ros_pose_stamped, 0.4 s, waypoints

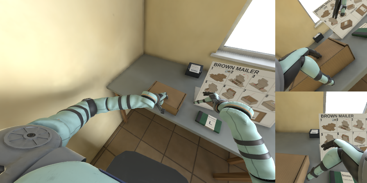R 549 -166 154, 35 60 -72, 87 -50 0, 81, tips 13 -10 103, 18 89 104, 3 89 106. L 501 21 77, 16 -22 -96, -94 25 -21, 78, tips 13 4 104, 17 -83 106, 4 -89 105. Base. Head 21 44. Camera 113 29 607, 60 26 -76, 36 -93 -3
right_pose: {position: {x: 0.5487, y: -0.1660, z: 0.1542}, orientation: {x: -0.803, y: -0.463, z: -0.326, w: 0.187}}
right_gripper: {position: 0.0806}
right_thumb: {thumb_x: 0.0128, thumb_y: -0.0104, thumb_z: 0.1033}
right_index: {index_x: 0.0180, index_y: 0.0895, index_z: 0.1041}
right_middle: {middle_x: 0.0033, middle_y: 0.0893, middle_z: 0.1057}
left_pose: {position: {x: 0.5005, y: 0.0211, z: 0.0771}, orientation: {x: 0.597, y: -0.790, z: 0.139, w: 0.004}}
left_gripper: {position: 0.0776}
left_thumb: {thumb_x: 0.0128, thumb_y: 0.0043, thumb_z: 0.1045}
left_index: {index_x: 0.0175, index_y: -0.0830, index_z: 0.1056}
left_middle: {middle_x: 0.0036, middle_y: -0.0888, middle_z: 0.1047}
base: {forward: 0.0000, left: 0.0000, turn_left: 0.000}
head: {pan: 0.373, tilt: 0.776}

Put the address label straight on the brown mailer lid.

right_pose: {position: {x: 0.5486, y: -0.1658, z: 0.1541}, orientation: {x: -0.803, y: -0.463, z: -0.326, w: 0.187}}
right_thumb: {thumb_x: 0.0127, thumb_y: -0.0104, thumb_z: 0.1036}
right_index: {index_x: 0.0179, index_y: 0.0895, index_z: 0.1043}
right_middle: {middle_x: 0.0033, middle_y: 0.0895, middle_z: 0.1057}
left_pose: {position: {x: 0.5154, y: 0.0267, z: 0.1248}, orientation: {x: 0.580, y: -0.802, z: 0.139, w: 0.003}}
left_gripper: {position: 0.0680}
left_thumb: {thumb_x: 0.0128, thumb_y: 0.0001, thumb_z: 0.1045}
left_index: {index_x: 0.0175, index_y: -0.0787, index_z: 0.1056}
left_middle: {middle_x: 0.0035, middle_y: -0.0812, middle_z: 0.1055}
base: {forward: 0.0001, left: 0.0000, turn_left: 0.000}
head: {pan: 0.376, tilt: 0.776}
